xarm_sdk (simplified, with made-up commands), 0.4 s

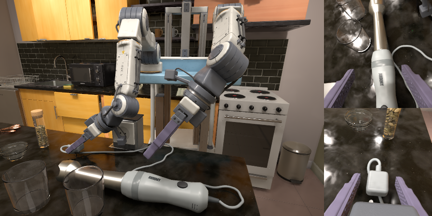R 724 -370 41, -10 -77 -63, -99 13 0, 60. L 876 -73 134, 11 -60 -79, -96 15 -24, 80. Camera 1246 -22 344, -95 -10 -29, -10 99 0
right.set_servo_cartesian([724.2, -369.7, 40.6, 179.8, -51.3, -97.5])
right.set_gripper_position(632)
left.set_servo_cartesian([876.1, -73.1, 134.2, -162.8, -34.3, -108.9])
left.set_gripper_position(850)

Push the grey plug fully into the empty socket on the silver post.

right.set_servo_cartesian([724.1, -372.3, 37.0, 180.0, -51.2, -97.5])
right.set_gripper_position(207)
left.set_servo_cartesian([875.8, -73.1, 134.4, -162.8, -34.3, -108.9])
